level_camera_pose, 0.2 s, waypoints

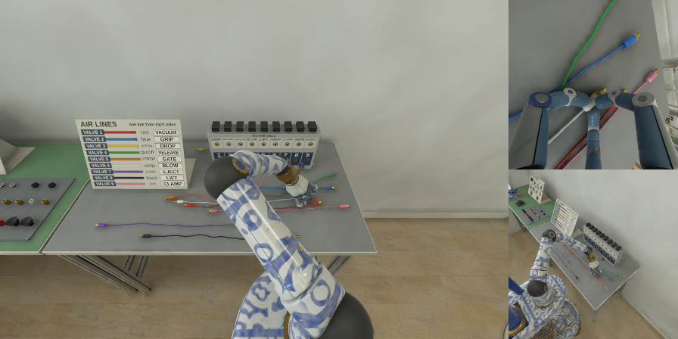R 226 737 505, 54 84 4, 49 -28 -83, 11, tips 0 -15 133, 10 6 130, -11 7 132. Base. Head 0 48. Camera 1594, 0 74 67, 100 0 0
R556684376554584504549472417011t500500500i500500500m500500500 B500500500 E500500

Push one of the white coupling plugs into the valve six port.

R556684376554584504549472417000t500506497i495497498m506496496
